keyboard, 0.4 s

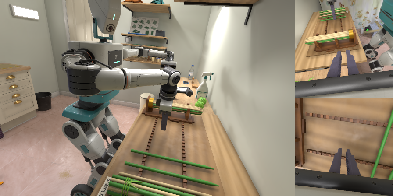R 110 371 571, 4 98 17, -21 18 -96, 14. L 166 250 1081, -18 58 -80, -97 0 22, 16. Base. Camera 467, 3 38 93, 100 -8 0

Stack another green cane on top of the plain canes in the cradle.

R> a30 f20 s79 k6 j2
